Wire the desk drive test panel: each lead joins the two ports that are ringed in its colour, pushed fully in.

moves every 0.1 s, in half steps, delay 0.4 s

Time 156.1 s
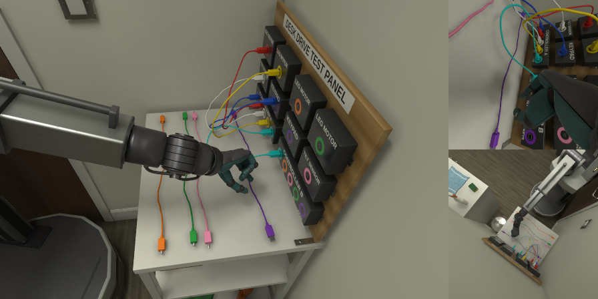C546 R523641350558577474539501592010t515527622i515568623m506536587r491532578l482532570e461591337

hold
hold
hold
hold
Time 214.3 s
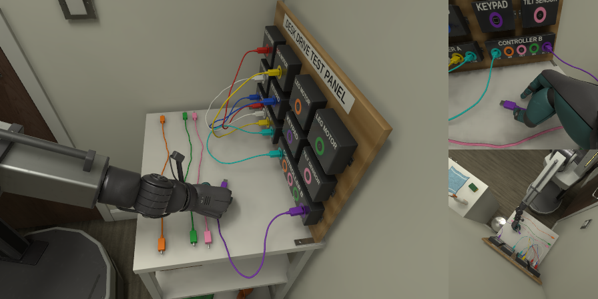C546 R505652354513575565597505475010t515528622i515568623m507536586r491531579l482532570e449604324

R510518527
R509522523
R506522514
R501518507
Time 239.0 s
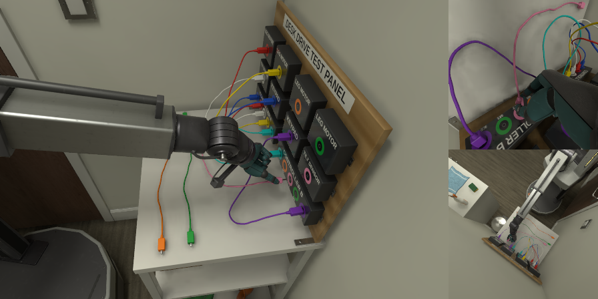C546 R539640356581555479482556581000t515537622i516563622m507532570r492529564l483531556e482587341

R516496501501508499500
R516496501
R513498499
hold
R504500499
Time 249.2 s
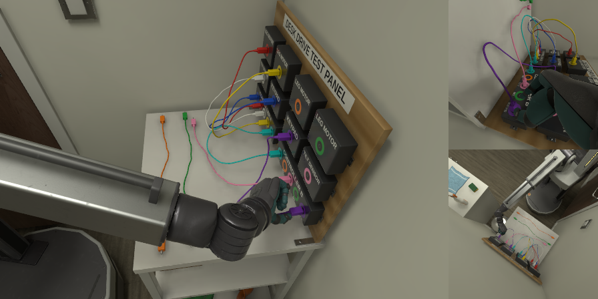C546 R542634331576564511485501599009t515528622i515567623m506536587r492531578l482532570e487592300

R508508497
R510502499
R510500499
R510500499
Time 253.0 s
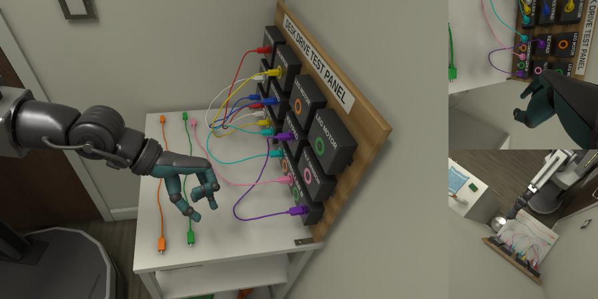C546 R498612316543569442575509566010t515527622i515567623m506536587r492531578l482532570e433567323

R482592538497536494500
R487584535499532493500
R492574531497530492500
R493562524497524494500
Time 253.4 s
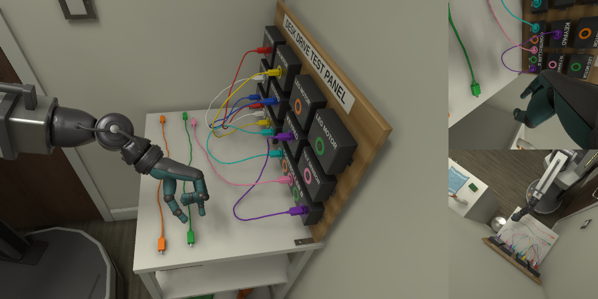C546 R490631324524568431591508540010t515527622i515567623m506536587r492531578l482532570e431580337

R496548518497518497500
R499526510499510499500
hold
hold
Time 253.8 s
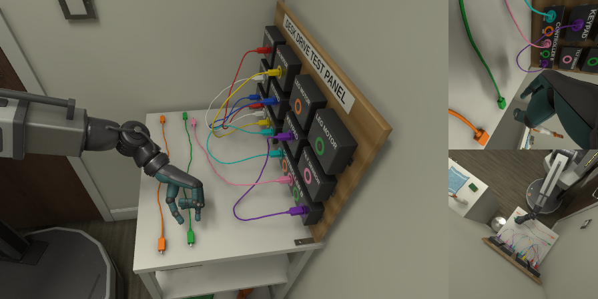C546 R486648331512565425598503518010t515527622i515567623m506536587r492531578l482532570e433598351

hold
R503506486501498501500
R506512472501496501500
R506518466
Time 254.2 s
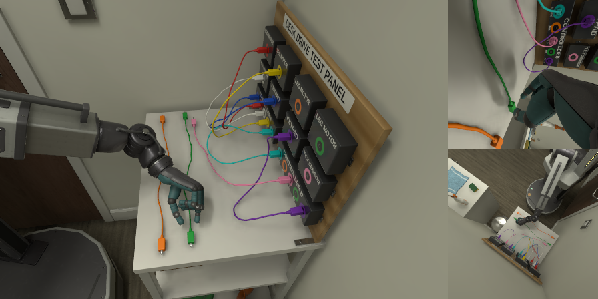C546 R486652333508564423599502512010t515527622i515567623m506536587r492531578l482532570e434605357

R504522470500498500500
R503522483
R501518490
R501510496
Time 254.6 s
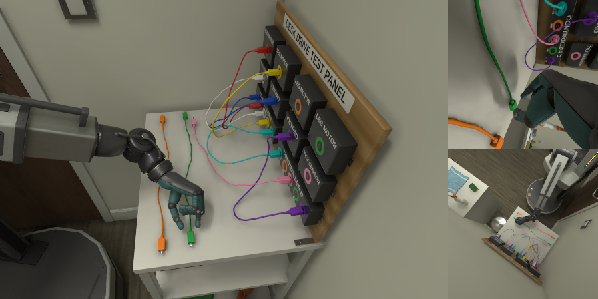C546 R486654329509564424599503514010t515527622i515567623m506536587r492531578l482532570e435605354

hold
hold
Rt500504500i500498500
Rt501506500i501495500
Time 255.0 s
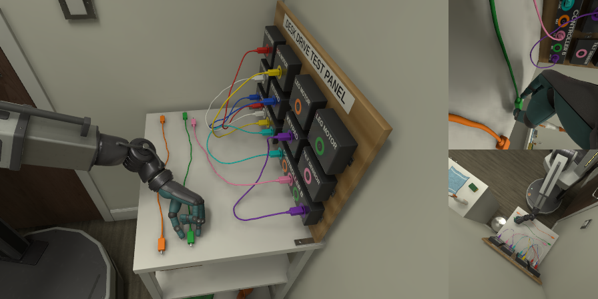C546 R487658326509564424599503515010t515527622i515567623m506536587r492531578l482532570e435609351

Ri501492499
Rt500505500i500496500
Rt500505500i501496499
Rt500504498m500500499
Rt501509497i501490498m500499496r500499497l501499498
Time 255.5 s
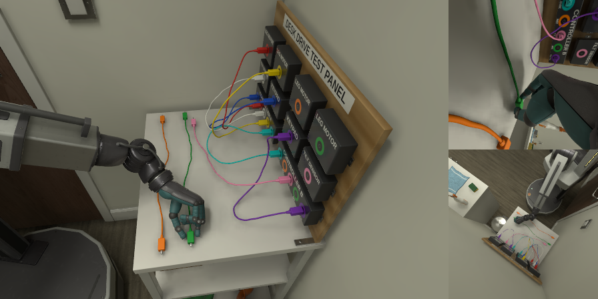C546 R487658326509564424599503515004t515531622i516564623m506536587r492531578l482532570e435609351

Rt502514494i502484496m500498496r500499496l502499496
Rm500498496r500499496
Rt502516494i503484495m500498496r500499496l502500496
Ri502487496m500498496r500499496l502499496
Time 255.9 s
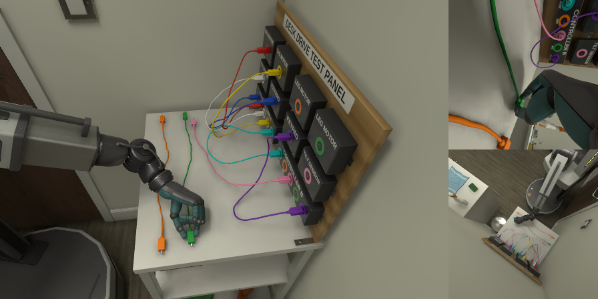C546 R487658326509564424599503515001t515533622i516562622m506536587r492531578l482532570e435609351

Rm501499496r500499496l501499496
Ri502486496m501499496r500499496l501499496
Rm500499496r500499496l501500496
R500494497m500499496r500499496
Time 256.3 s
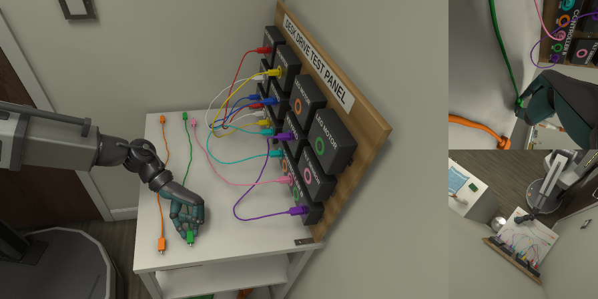C546 R487658326509564424599503515000t515533622i517560622m506534581r492530574l483531565e435609351

R500482497m500499496r500499496l500500498
R501468499499494501500
R501458499496484507500m500500497r500500497l500501499
R500450500493474510500
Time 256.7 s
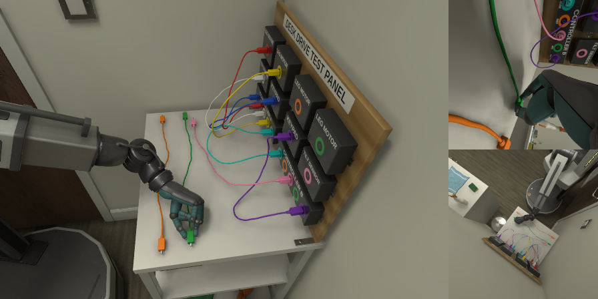C546 R487658326509564424599503515000t515534622i516560622m507532576r492529569l484530560e435609351

R503442500492468511500
R506438500489466511500m500500498r499500497l500500499
R508438500487466513500
R514440500487466513500
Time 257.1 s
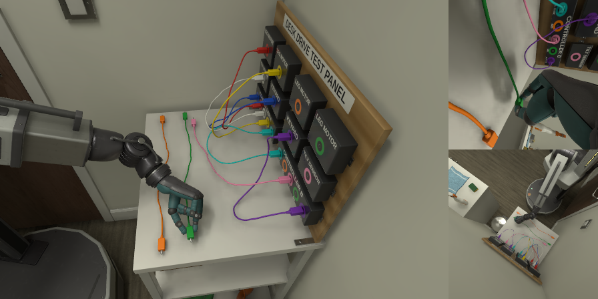C546 R487651326513563423597506522000t515534622i517560622m507532573r492528566l483531558e434604349

R518442501487466510500
R523444503487466510500
R525446503486466509500
R531448506486466509500
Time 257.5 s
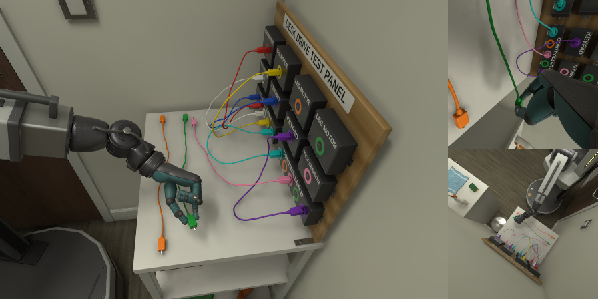C546 R488639327525559423590516541000t515534622i517560622m507532571r492528565l483531556e430592345

R534450506486466509500
R538454507486466509500
R541458510487464507500
R542464511487464507500
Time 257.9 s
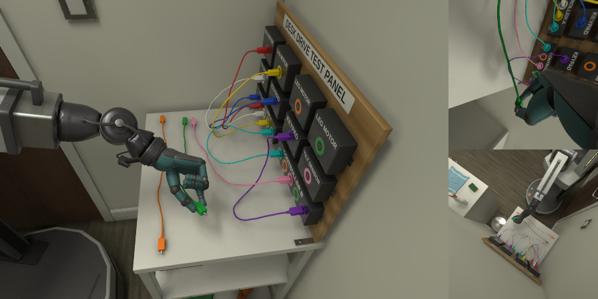C546 R494626328542554427573528562000t515534622i517560622m507532570r492528564l483531556e432581341

R544470513484464507500
R545480514486464506500
R550490516487464507500
R554504514489464506500
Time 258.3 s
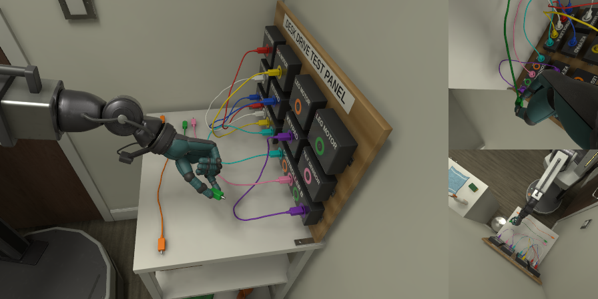C546 R501617331554550433557537574000t515534622i517560622m507532570r492528564l483531556e437572338

R559518517490464507500
R565536517492464508500
R572552518493466507500
R574566517494468508500
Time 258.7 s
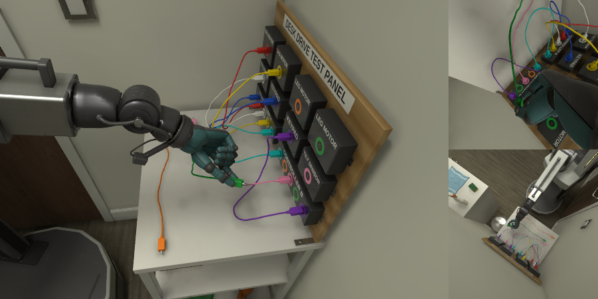C546 R513613335569547445531549582000t515534622i517560622m507532570r492528564l483531556e446568336

R572572515497474508500
R565570511499478507500
R555562510499484507500
R544550507497488506500t503515495r500501498
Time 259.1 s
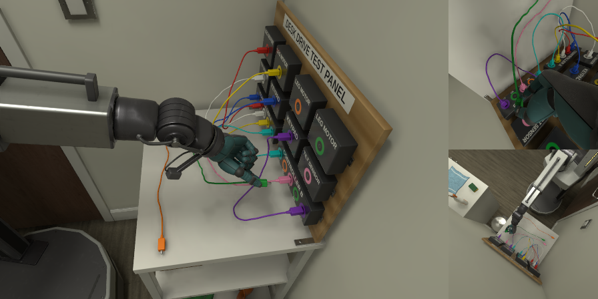C546 R527621340579548461508554584000t515534622i517560622m507532570r492528564l483531556e461572334

R534538506499490504500
R523524503
R510510501
R501502499
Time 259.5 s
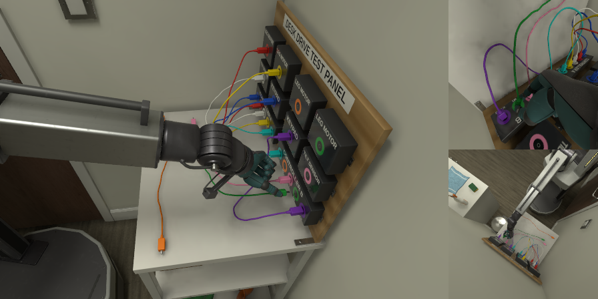C546 R540635343581552472493556583000t515534622i517560622m507532570r492528564l483531556e478584333

hold
hold
hold
R499496501499496501500
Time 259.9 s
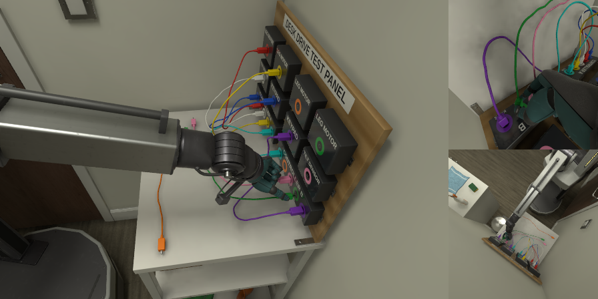C546 R544640344581553474489556582000t516533622i517560622m507532570r492529563l483531556e485588333

R497494503499492501500
R500496503
R504500499
R507500499
hold
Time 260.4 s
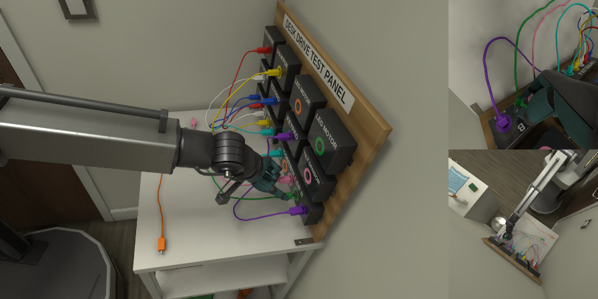C546 R544640345581553475488557581000t516533622i517560622m507532570r492529563l483531556e485588333

hold
R501500499
hold
hold
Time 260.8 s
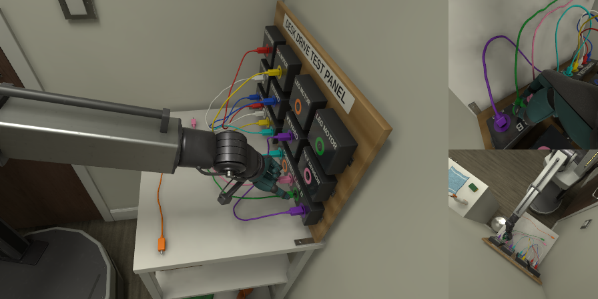C546 R544639345581553477486557581000t516533622i517560622m507532570r492529563l483531556e486588333

R504500499501500499500t502524489i503478492m500500501r500501500l501500502
R510500499t504531484i505470487
R511500497i503469486m500501500
R511500497t505531485i500467485l501500501
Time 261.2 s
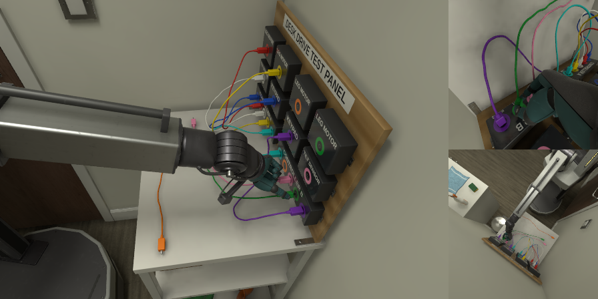C546 R545639345581553477486557581000t516533622i517560622m507532570r492529563l483531556e486588333

R517500497t506531484i504467484m500500499r499500498
R517500497i505468485
R518500496t504529486i505471488
R520500494500500497500t503528487i505473489r500500498
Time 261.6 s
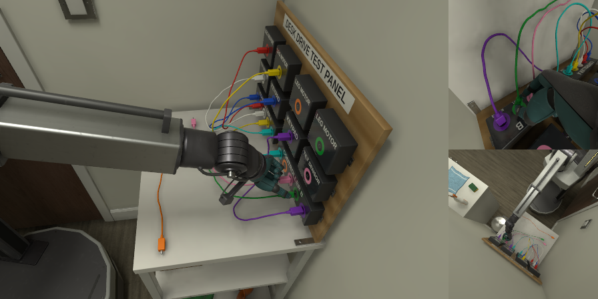C546 R545639345582553477487556581000t516535621i518560622m507532571r492529565l483531557e486588333

R520500494t502528487
R514498494t501526488
Rt501525488i505473489
hold
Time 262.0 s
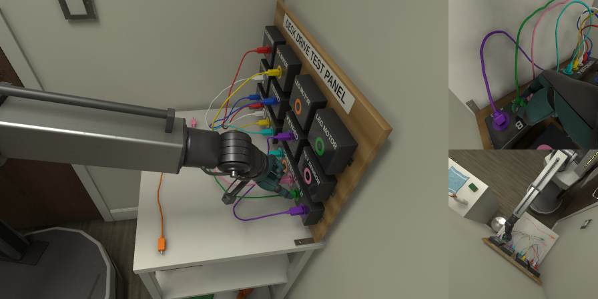C546 R546639345582553477486556581000t518534622i516560622m507532570r492529564l483531557e488588333

Rt500519492i503479493r500500499l501500500
R507500499t500506498i501492498l501500500
R503500500t500499500i500499500r499500500l500500501
R500502500i500501500r499500500l500500501
R499500499t500499500r499500500
R497498500r500500499
R493494501t500498499i500502500l501500500
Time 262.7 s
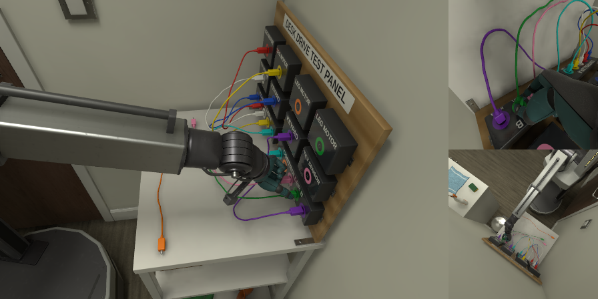C546 R547639345582553477486557581000t518535622i516561622m507532570r492529564l483531556e488588333

R480488503t499494500i499506501m500500504r500500503l500500503
R466480503501502501500t498497500i500503501m500501508r500501506l500500506
R452460497506508503500t498496500i500504500m500501506r500501506l500500505
R441440492510516504500i500501500m500500507r500501506l500501508
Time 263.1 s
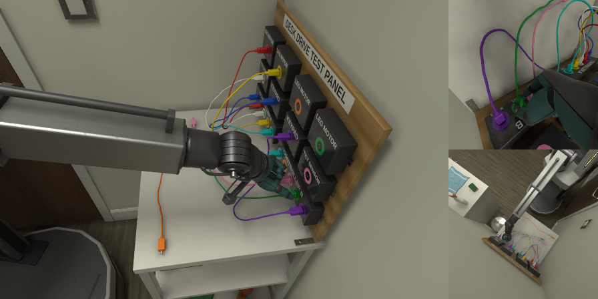C546 R547639345582552477487557581000t518532622i516563622m507532570r492529565l483531557e488588333

R431426487514522506500t499499500m499502508r499501507l500501505
R426420486516526507500t499500500r499501506l500501505
R426418486517526508500m500503505l500501504
R428420487518528510500m500501503r500501502l500501504
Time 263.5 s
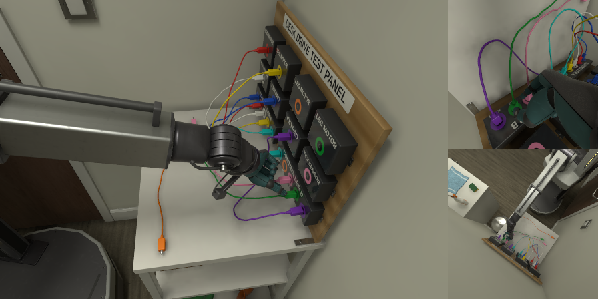C546 R540635346581553476488555583007t517528622i516567623m507533576r492529570l482531561e481584334

R431426490520530511500m500501503
R435434494521530513500
R442446501523528514500m500501501
R449458506524528516500
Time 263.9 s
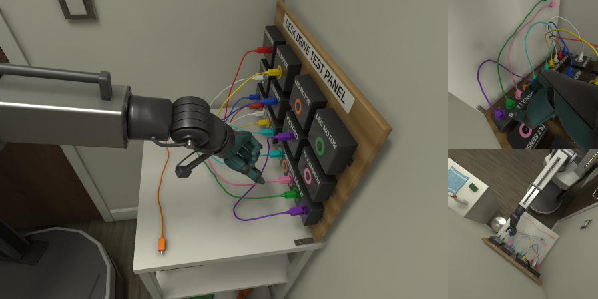C546 R525618343574560469501545589009t516527622i515568623m506535584r491531577l482532568e466569332

R458472511524526516500
R462482516525524517500
R463492523525524517500
R466500528525524517500
